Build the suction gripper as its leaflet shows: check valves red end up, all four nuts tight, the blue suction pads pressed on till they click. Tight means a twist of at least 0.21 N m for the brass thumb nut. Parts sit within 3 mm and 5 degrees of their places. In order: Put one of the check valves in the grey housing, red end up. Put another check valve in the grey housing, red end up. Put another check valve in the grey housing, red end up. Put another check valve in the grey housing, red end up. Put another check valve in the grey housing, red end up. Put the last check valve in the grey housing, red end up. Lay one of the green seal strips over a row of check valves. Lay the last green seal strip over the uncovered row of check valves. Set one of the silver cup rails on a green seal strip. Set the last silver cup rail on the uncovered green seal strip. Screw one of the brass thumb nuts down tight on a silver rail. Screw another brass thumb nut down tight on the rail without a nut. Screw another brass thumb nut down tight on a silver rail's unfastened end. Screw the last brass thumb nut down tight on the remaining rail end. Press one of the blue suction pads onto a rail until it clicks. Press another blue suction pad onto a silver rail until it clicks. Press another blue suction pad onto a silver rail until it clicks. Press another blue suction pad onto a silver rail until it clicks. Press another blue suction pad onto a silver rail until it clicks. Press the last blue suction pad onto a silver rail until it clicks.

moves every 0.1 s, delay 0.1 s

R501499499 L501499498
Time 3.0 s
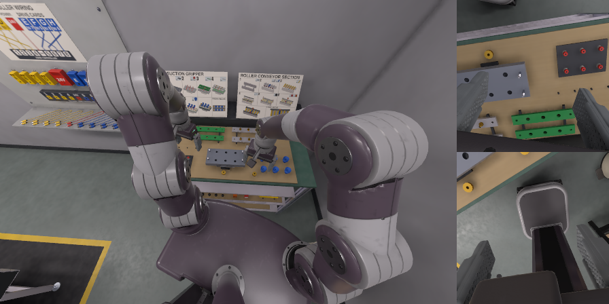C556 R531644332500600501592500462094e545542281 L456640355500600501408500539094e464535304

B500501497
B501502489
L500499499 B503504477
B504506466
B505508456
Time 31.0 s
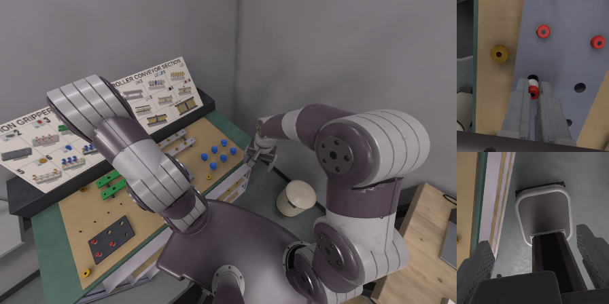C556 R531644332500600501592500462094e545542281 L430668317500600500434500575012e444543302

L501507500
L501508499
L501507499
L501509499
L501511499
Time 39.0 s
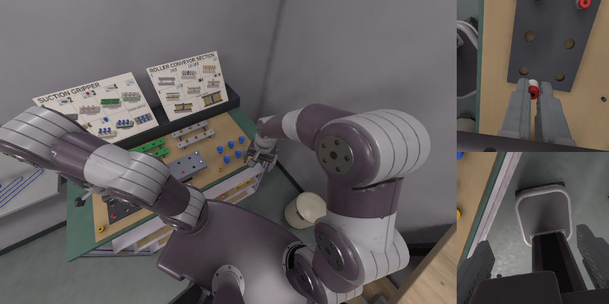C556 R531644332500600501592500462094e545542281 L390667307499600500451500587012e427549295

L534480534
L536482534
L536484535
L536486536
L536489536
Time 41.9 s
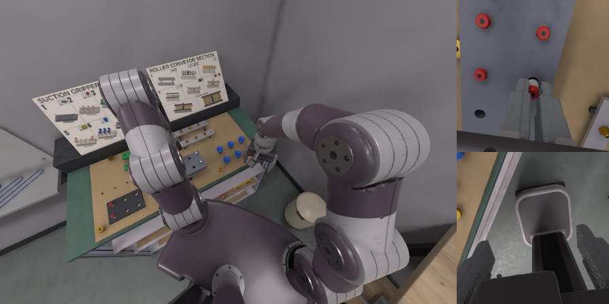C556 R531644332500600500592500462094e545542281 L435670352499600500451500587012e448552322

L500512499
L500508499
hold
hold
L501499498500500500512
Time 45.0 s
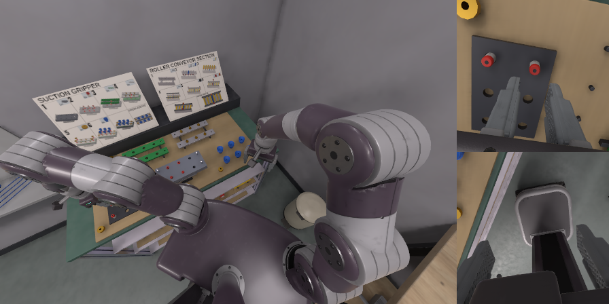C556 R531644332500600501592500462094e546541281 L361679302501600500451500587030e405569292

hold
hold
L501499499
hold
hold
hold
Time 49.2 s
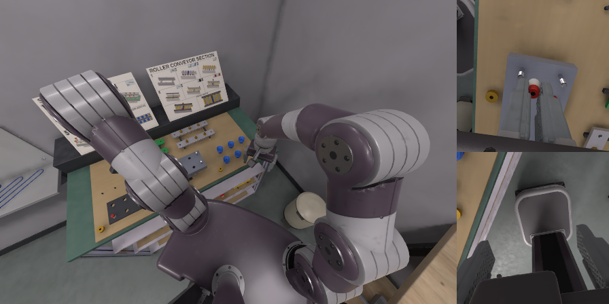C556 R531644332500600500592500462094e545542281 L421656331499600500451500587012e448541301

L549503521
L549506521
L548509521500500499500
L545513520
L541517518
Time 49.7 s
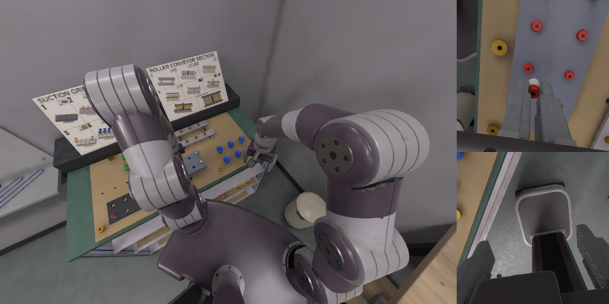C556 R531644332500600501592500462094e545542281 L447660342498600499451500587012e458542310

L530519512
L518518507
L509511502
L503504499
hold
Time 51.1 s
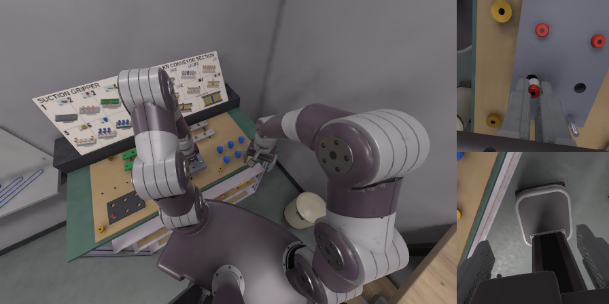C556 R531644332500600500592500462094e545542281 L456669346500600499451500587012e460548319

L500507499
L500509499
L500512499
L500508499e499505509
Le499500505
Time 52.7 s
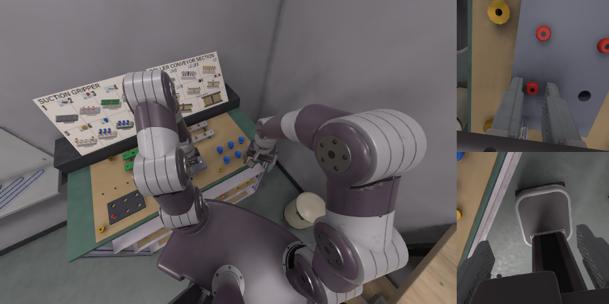C556 R531645332500600500592500462094e545542281 L455671345500600501451500587024e460548319

L470473478500500500506
L461480472
L457488470
L456494470
L456497469
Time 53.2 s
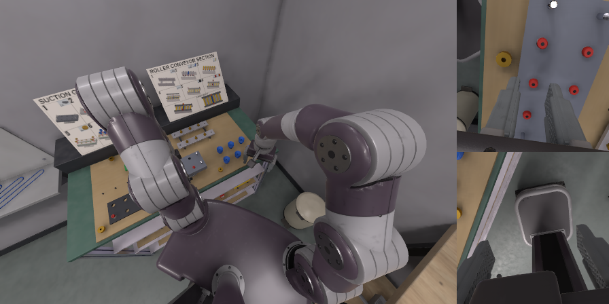C556 R531645332500600500592500462094e545542282 L434661332501600501451499587030e451542305

L455499469
L455501468
L455503468
L455504469
L455506469
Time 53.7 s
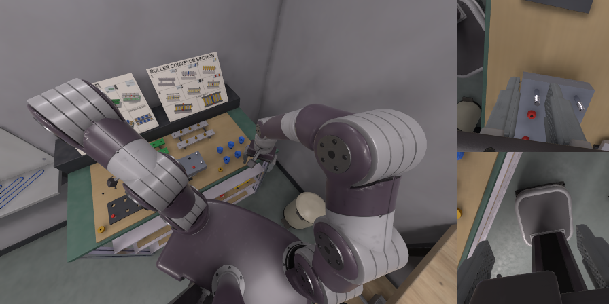C556 R531645332500600501592500462094e545542282 L409663316501600501451499587030e437544297

L455507469
L455509469
L456511469
L456513470
L457515471
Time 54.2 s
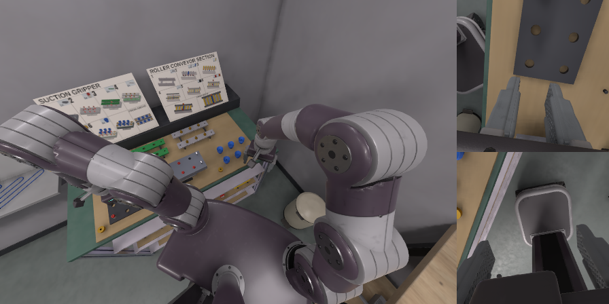C556 R531645332500600501592500462094e545542282 L384668300501600501451500587030e421552290

L459519472
L463523474
L474523481
L486521489
L494512495500500501500
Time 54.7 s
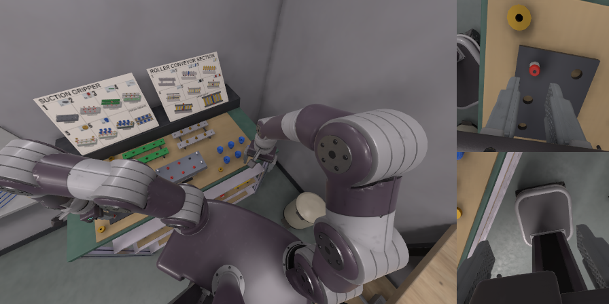C556 R531645332500600501592500462094e545542282 L368680289500600500451500587030e408565285

L499504498
hold
hold
hold
hold
L501499500
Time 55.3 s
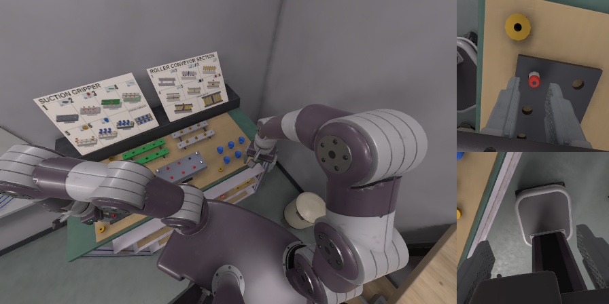C556 R531645332500600501592500462094e545542282 L367681289500600500451500587030e407566284

L501499501
hold
hold
L501499500
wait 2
L501505499
L500512499
L500514499
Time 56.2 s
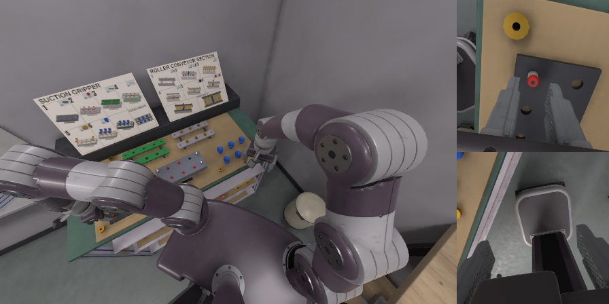C556 R531645332500600501592500462094e545542282 L367683289500600500451500587030e405568284

L501512500
L501507500
hold
hold
L501499499500500500470
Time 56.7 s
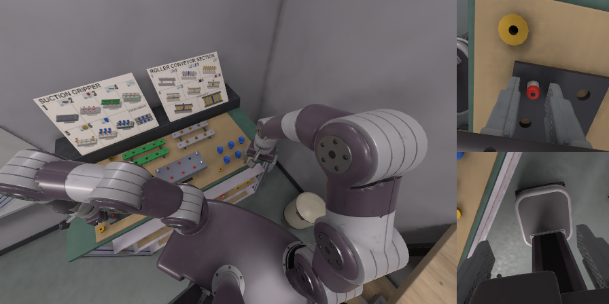C556 R531645332500600501592500462094e545542282 L367688289500600500451500587030e404571284

hold
hold
hold
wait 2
L501489500
L502477501
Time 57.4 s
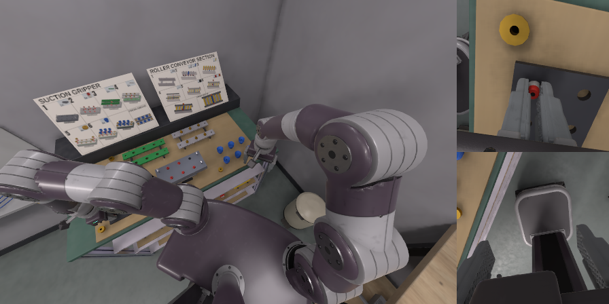C556 R531645332500600501592500462094e545542282 L367687289500600500451500587012e405570284

L508466507
L517461514
L526464521
L533470527
L536476531
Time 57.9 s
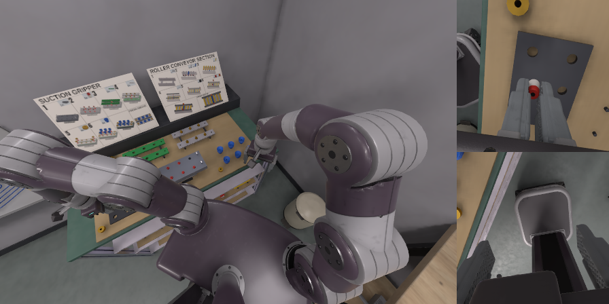C556 R531645332500600501592500462094e545542282 L375670296499600500451499587012e418554289

L538480533500500499500
L539483533
L540486533
L541488534
L541490534
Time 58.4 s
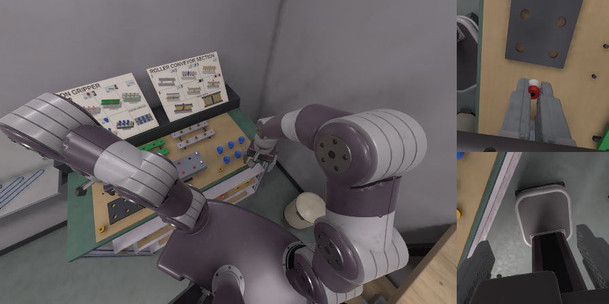C556 R531645332500600501592500462094e545542282 L396660314499600499451500587012e434545297

L541492534
L540494535
L540496535
L541497535
L541499535
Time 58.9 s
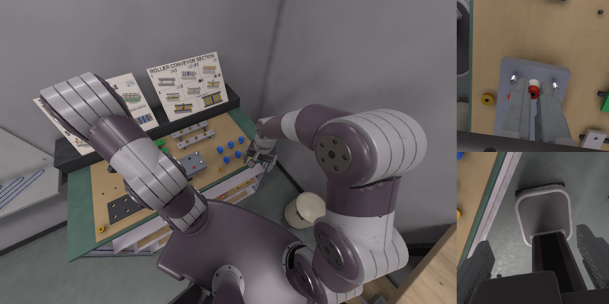C556 R531645332500600501592500462094e545542282 L418657333499600499451500587012e446542304

L541501535
L541504534
L540508534
L538513532
L534518528
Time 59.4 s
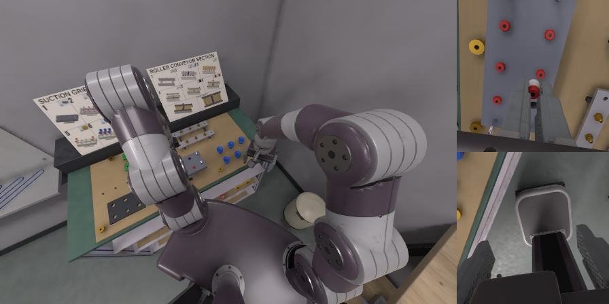C556 R531645332500600501592500462094e545542281 L439660352499600500451500587012e454546316

L524521520
L514520510
L506512503
L502503500500500500500
hold
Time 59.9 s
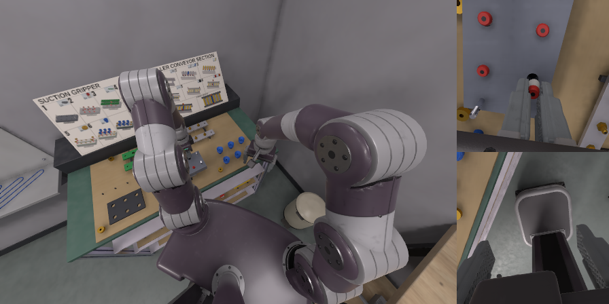C556 R531645332500600500592500462094e545542281 L448669359500600500451500587012e456551324

hold
hold
hold
hold
L500499497
hold
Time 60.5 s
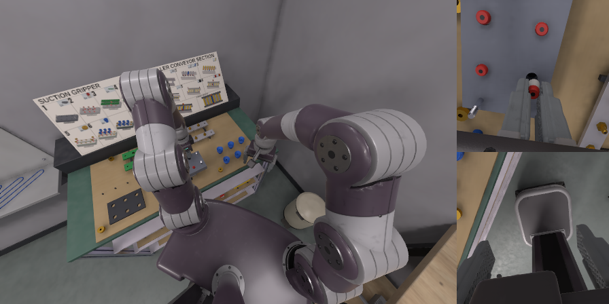C556 R531645332500600500592500462094e545542281 L448668360500600500451500587012e456551324

hold
hold
L500503499
L500506499
L500507499
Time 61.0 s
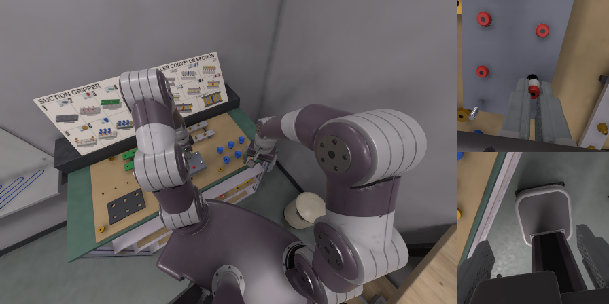C556 R531645332500600500592500462094e544542281 L448670359500600500451500587012e456552325

L501507498
L501510498
L501514498
L501515498
hold
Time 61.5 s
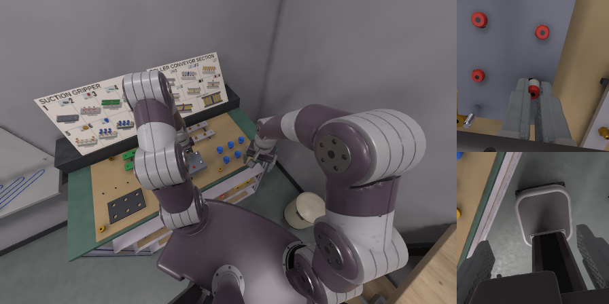C556 R531645333500600501592500462094e544542283 L447672361499600502451498587012e455554328

L500514498
hold
L500498499501500501512
hold
hold
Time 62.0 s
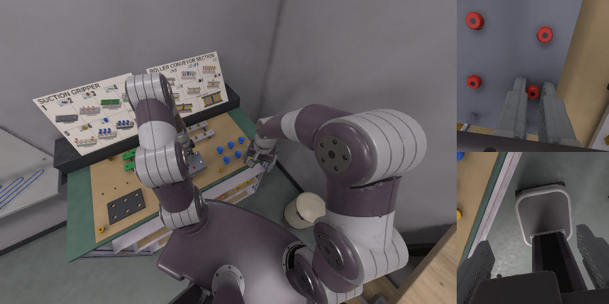C556 R531645332500600500592500462094e544542281 L448676359500600500451500587024e455556328

hold
L500491499
L501482499
L501475499
L501473498
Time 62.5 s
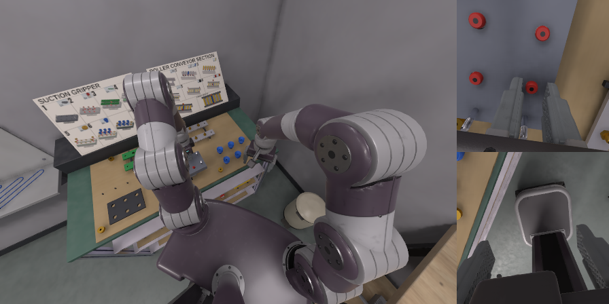C556 R531645332500600500592500462094e545542281 L448671359500600500451500587024e456551324

L500476498
L500481499
L501489499
L501496499
hold
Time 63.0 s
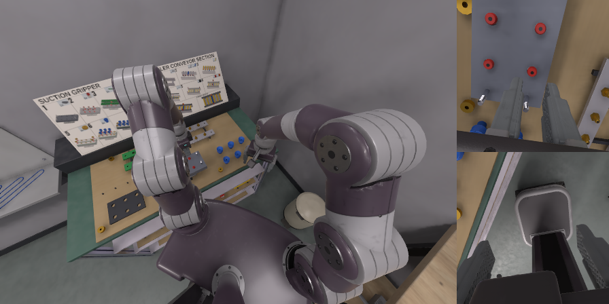C556 R531645332500600500592500462094e545542281 L448661359499600500451500587024e458547319

hold
B500500499
B501502489
B503506472
B506509456
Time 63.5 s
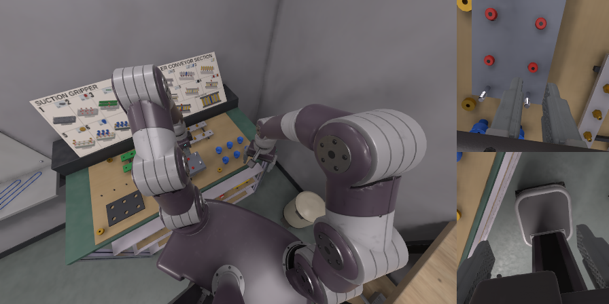C556 R531645332500600501592500462094e544542282 L448661360500600500451500587024e457547320

B507511447
B507511447
B505509455
B503505471
hold
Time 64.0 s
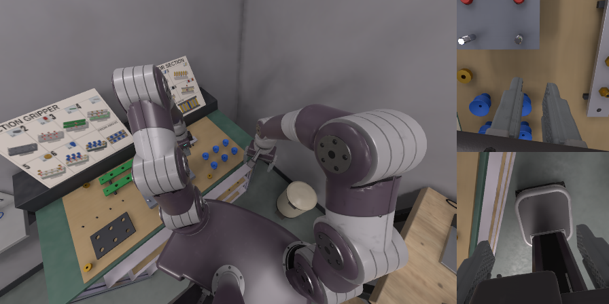C556 R531645332500600500592500462094e545542280 L448661359499600500451500587024e458547318

hold
hold
hold
hold
hold
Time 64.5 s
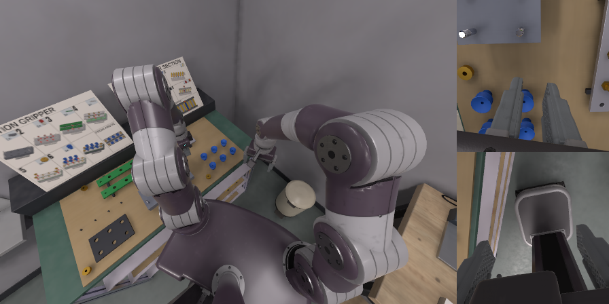C556 R531645332500600500592500462094e545542281 L448661359500600500451500587024e458547319

hold
hold
L492493496
L482488493500499500500
L468491488500497500500
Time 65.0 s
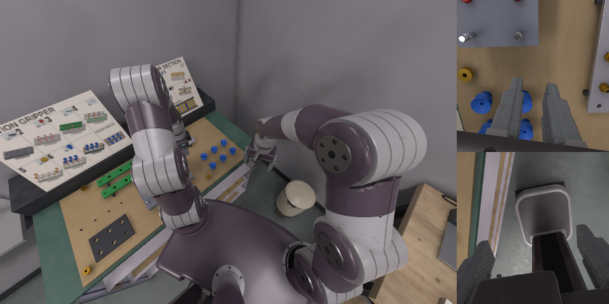C556 R531645332500600500592500462094e544542281 L444659358500600500450500587024e456546317

L457498484500497500533
L452502483500497500500
L450505483500496501500
L450508483500496501500
L451510483500496501500
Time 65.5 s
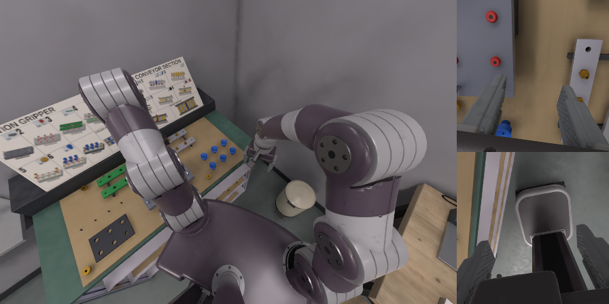C556 R531645332500600501592500462094e545542281 L418661350501600500445500583057e442548314

L450511483500496501500
L450512483500497501500
L451514483500497502500
L452515483500496502500
L452516483500496501500
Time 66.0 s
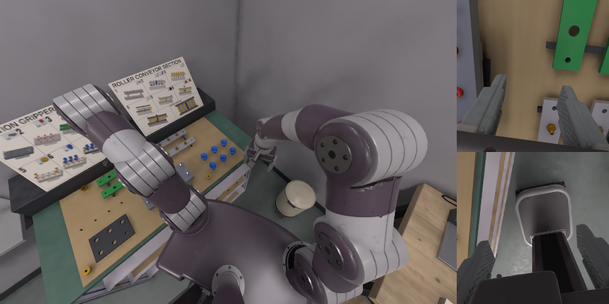C556 R531645332500600501592500462094e545542281 L391668341501600500439500579057e425557313

L452518483500497501500
L454521484500497501500
L458523486500497501500
L469522489500498502500
L481519493500498502500
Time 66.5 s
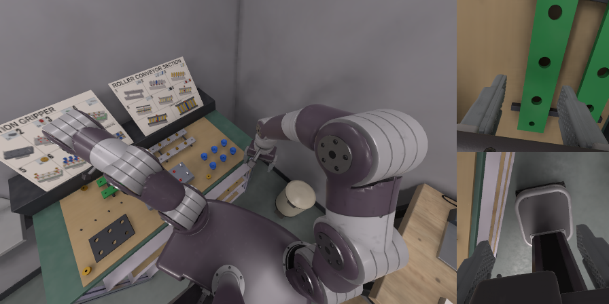C556 R531645332500600501592500462094e545542281 L368680334501600500435501576057e410571310

L492511497
L498503499
hold
hold
hold
hold
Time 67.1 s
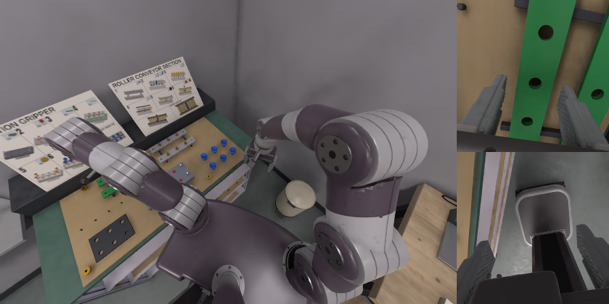C556 R531645332500600501592500462094e545542281 L366683333500600500434500575057e408574310

hold
L501499500
hold
L501499500
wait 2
L500505500
L500512500
L500514500
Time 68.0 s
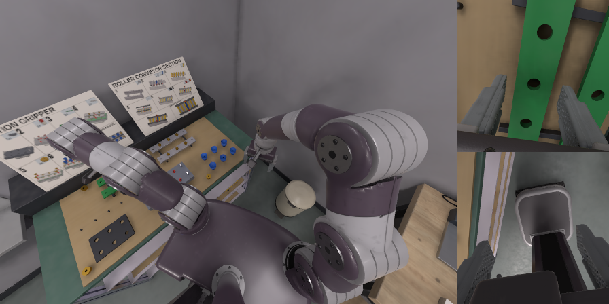C556 R531645332500600501592500462094e545542281 L366686334500600500434500575057e407577311

L500513500
L501507500
L501502499
L501499499
L501499499500500500460
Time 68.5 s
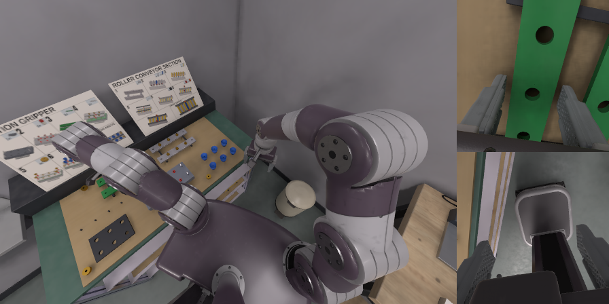C556 R531645332500600501592500462094e545542281 L366690334500600500434500575057e406579312

L501499499500500500460
L501499499500500500460
L501499499500500500490
L501499499500500500490
L501499500500500500490
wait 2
L500499499
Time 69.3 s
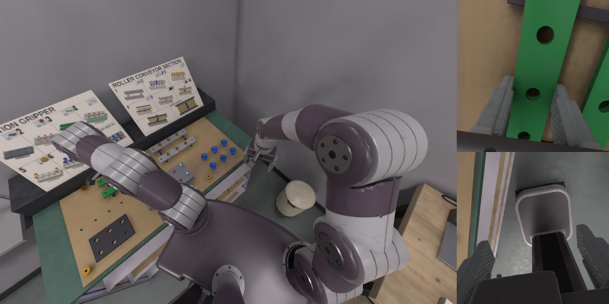C556 R531645332500600501592500462094e545542281 L366690334500600500434500575042e406579312

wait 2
L501488499
L504475499
L513465496
L525460493
L536462491
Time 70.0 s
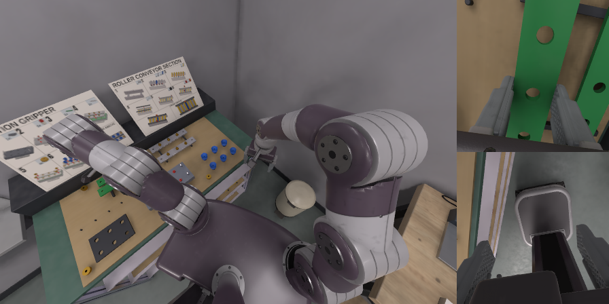C556 R532645332500600500592500462094e545542281 L371676332499600500434499575042e413567309

L543467490
L547473488
L549477488
L551481487
L553484487
